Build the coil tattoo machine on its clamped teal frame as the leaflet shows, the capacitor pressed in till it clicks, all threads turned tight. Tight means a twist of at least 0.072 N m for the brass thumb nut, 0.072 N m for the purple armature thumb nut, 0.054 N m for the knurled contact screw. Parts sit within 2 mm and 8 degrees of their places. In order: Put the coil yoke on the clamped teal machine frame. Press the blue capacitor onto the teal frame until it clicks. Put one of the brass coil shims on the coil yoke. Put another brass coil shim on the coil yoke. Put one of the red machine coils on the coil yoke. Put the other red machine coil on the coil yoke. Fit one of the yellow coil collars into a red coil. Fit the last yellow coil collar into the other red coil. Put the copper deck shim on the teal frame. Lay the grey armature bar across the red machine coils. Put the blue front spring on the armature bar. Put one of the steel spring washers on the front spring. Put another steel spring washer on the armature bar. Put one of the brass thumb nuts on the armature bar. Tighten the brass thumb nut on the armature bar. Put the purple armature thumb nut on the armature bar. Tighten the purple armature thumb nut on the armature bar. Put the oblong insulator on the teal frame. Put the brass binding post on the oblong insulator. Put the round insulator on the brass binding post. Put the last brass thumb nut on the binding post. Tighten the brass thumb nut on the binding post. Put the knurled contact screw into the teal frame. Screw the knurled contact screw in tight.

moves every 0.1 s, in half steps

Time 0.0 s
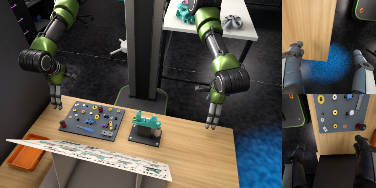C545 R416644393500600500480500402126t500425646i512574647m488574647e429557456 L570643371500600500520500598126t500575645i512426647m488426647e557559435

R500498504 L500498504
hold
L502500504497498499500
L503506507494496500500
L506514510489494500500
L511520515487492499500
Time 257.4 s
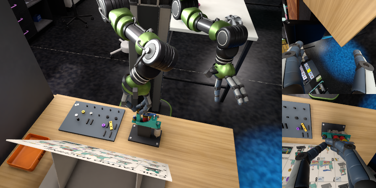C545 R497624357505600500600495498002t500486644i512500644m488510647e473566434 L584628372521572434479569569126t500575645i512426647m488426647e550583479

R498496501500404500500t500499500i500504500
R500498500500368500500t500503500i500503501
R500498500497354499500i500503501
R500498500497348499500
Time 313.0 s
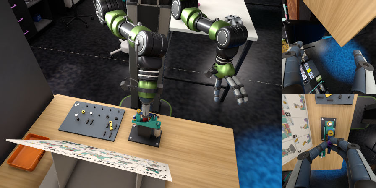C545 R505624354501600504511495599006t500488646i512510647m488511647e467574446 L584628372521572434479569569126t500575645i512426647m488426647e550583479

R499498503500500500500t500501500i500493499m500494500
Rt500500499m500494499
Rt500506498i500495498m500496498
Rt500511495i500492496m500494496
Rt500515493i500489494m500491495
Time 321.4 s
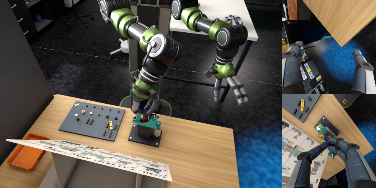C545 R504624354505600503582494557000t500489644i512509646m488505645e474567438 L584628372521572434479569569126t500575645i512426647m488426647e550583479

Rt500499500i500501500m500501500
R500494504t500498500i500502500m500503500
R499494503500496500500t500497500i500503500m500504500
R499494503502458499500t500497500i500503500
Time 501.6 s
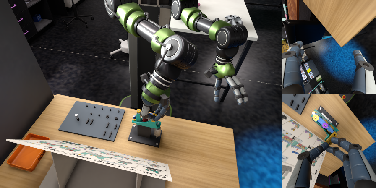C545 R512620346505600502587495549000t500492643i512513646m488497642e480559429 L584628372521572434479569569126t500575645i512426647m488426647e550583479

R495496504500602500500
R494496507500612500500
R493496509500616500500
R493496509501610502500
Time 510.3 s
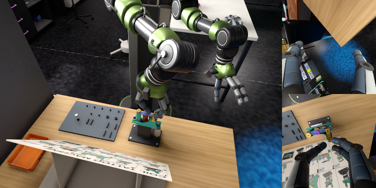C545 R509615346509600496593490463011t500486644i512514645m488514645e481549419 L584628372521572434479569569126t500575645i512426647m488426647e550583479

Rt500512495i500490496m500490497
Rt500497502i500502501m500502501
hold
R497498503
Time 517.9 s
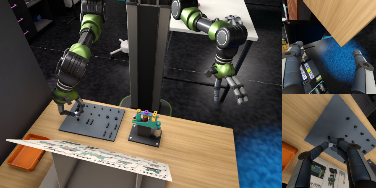C545 R430651372505600503584494553003t500490645i512511647m488511646e446582466 L584628372521572434479569569126t500575645i512426647m488426647e550583479

R576436484501502502500
R605430476501504502500
R627428471500506500500
R632426469500506500500
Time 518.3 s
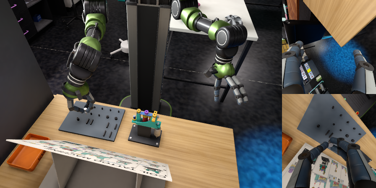C545 R445639369504600503585496552003t500490645i512511647m488511647e450582462 L584628372521572434479569569126t500575645i512426647m488426647e550583479

R635426470502506499500
R635426470502506499500
R635426470502506499500
R635426470502506499500
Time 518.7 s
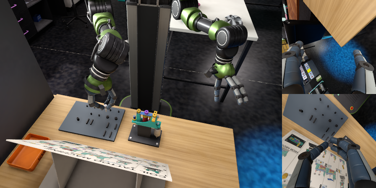C545 R465628364503600503587496549003t500490645i512511647m488511647e457578453 L584628372521572434479569569126t500575645i512426647m488426647e550583479

R635424470502506499500
R635424470499506498500
R635426470499506498500
R633428471499506498500
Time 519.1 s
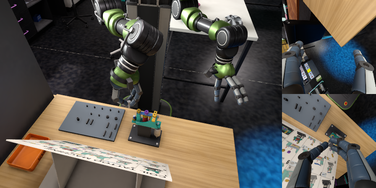C545 R491615358504600503589495546003t500490645i512511647m488511646e468571441 L584628372521572434479569569126t500575645i512426647m488426647e550583479

R619442474502506499500
R601460477502506499500
R569492484
R542518491
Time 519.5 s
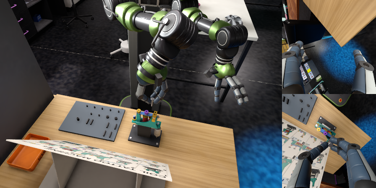C545 R508607353504600504590495543003t500491645i512511647m488511647e479562432 L584628372521572434479569569126t500575645i512426647m488426647e550583479

R516536498
R507538501
R502528504
hold
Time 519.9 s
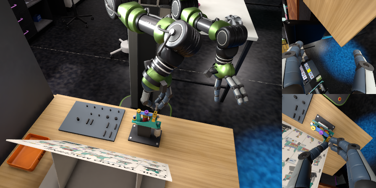C545 R512613352504600504590495542003t500491645i512511647m488511646e480561431 L584628372521572434479569569126t500575645i512426647m488426647e550583479

R499504503
hold
hold
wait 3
R497498503
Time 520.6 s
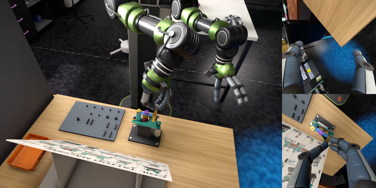C545 R512614353504600504590495542003t500491645i512511647m488511646e480561432 L584628372521572434479569569126t500575645i512426647m488426647e550583479

hold
R497498503
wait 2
R494500502503500497500
R494502500504502494500
R494500500504502494500
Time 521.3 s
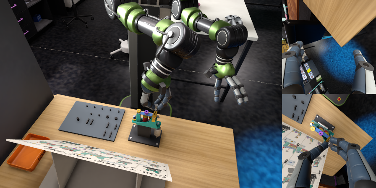C545 R512614353505600505590494542003t500491645i512511647m488511646e479561431 L584628372521572434479569569126t500575645i512426647m488426647e550583479

hold
R497498503501500497500
hold
hold
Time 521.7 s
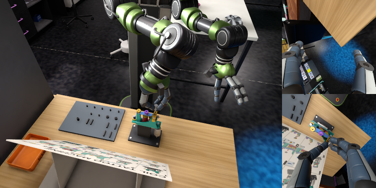C545 R511614352507600506590491542003t500491645i512511647m488511646e479561431 L584628372521572434479569569126t500575645i512426647m488426647e550583479

hold
hold
R499502503
R499506503
R499508503
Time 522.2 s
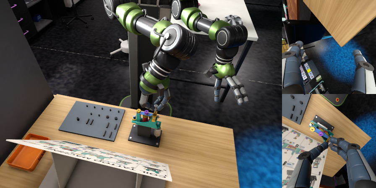C545 R511615353507600506590491542003t500491645i512511647m488511646e479561431 L584628372521572434479569569126t500575645i512426647m488426647e550583479

R499510503
R499510503
R499512503
hold
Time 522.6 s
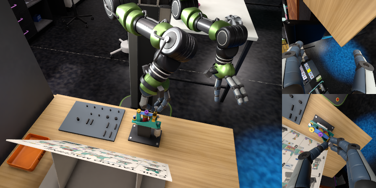C545 R511617352507600506590491542003t500490645i512511647m488511646e479561431 L584628372521572434479569569126t500575645i512426647m488426647e550583479

hold
R497500503
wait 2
Rt500505498i500495497m500495498
R497500503500504500500
R497500503500524500500
R498500505500546500500t500506498i500497499m500496499
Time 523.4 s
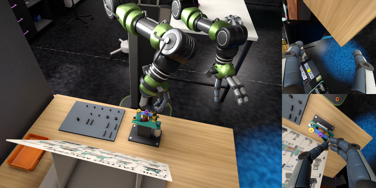C545 R511618352508600506591491541002t500491645i512509646m488510646e479561431 L584628372521572434479569569126t500575645i512426647m488426647e550583479

R498500505500562500500
R498500505500564500500t500505498
R498500505500548500500t500502499i500499499m500498499
Rt500497500i500502500m500502500
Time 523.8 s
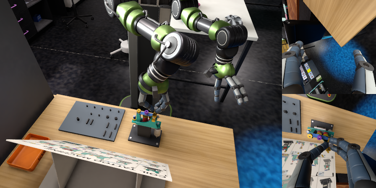C545 R511618353509600503599491505002t500492645i512510646m488510646e480557427 L584628372521572434479569569126t500575645i512426647m488426647e550583479

Rt500493501i500505501m500505501
R499498503t500493501i500505501
Rt500494501i500505501m500505501
Rt500498500i500502500m500502500
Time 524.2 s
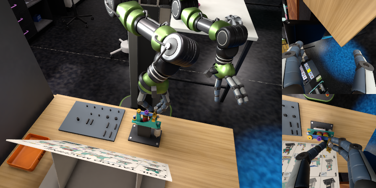C545 R511618353509600502600491501013t500484646i512515647m488514647e480557427 L584628372521572434479569569126t500575645i512426647m488426647e550583479

hold
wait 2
R499496503
R499492503497500503500
R500486504495498509500
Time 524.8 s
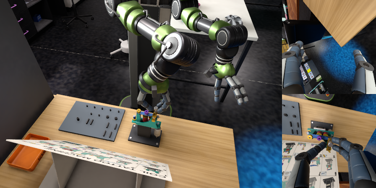C545 R511617353508600502600492502014t500484645i512515647m488515647e480557427 L584628372521572434479569569126t500575645i512426647m488426647e550583479

R502486504495498509500
R502488504496490506500
R500492500498452501500
R500496500500406500500
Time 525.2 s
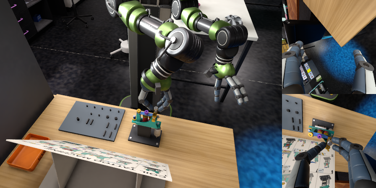C545 R512615353505600500599495510014t500484645i512515647m488515647e481558428 L584628372521572434479569569126t500575645i512426647m488426647e550583479

R498498501500370500500
R498498501498354501500
R498498501498348501500
R500498500498346501500t500504500i500496500m500495500
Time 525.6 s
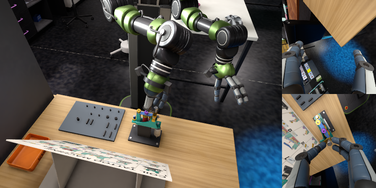C545 R512615353503600506554494584014t500484645i512515647m488515647e476566437 L584628372521572434479569569126t500575645i512426647m488426647e550583479

R500500500497346499500t500505500i500495500m500494500
R502502499497356499500t500505500
R499502498497398497500t500500499i500495500m500494500
Rt500499500i500495500m500494500
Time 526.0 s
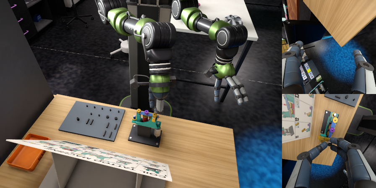C545 R512616352499600505482495598005t500488645i512510647m488510647e470571442 L584628372521572434479569569126t500575645i512426647m488426647e550583479

Ri500495500m500499499
R499500503499504498500i500498500m500497499
R496500502500548500500t500503499i500498499m500495498
R494500502500596500500t500507497i500496497m500493497
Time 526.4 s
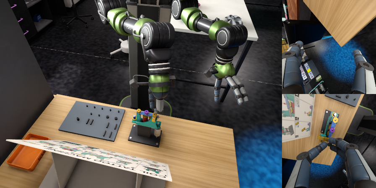C545 R512616352500600505492495600004t500487645i512507646m488509647e470571442 L584628372521572434479569569126t500575645i512426647m488426647e550583479

R494500502500632500500t500505498i500498498m500494498
R494498502498648501500t500505498i500498499
R495498504498652501500t500505498m500494498
R495498504498654501500t500506498i500498499m500493497
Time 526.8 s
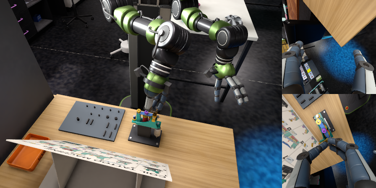C545 R512616353505600504569494572001t500489645i512505645m488508647e475567438 L584628372521572434479569569126t500575645i512426647m488426647e550583479

R495498504498654501500i500497499m500492497
R495498504501644502500t500505498i500498499m500494497
R495496504501602502500t500501499i500499500m500498499
R497496503501554502500t500499500i500501500m500501500
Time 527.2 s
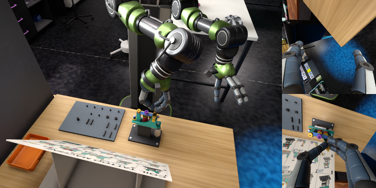C545 R512616353505600500600495506001t500489644i512506645m488509647e481558429 L584628372521572434479569569126t500575645i512426647m488426647e550583479

R497494503t500497500i500502500m500502500
R498494501500496500500t500496500i500504500m500503500
R498494501500452500500t500496500i500504500
R500496500500404500500t500499500i500504500m500502499
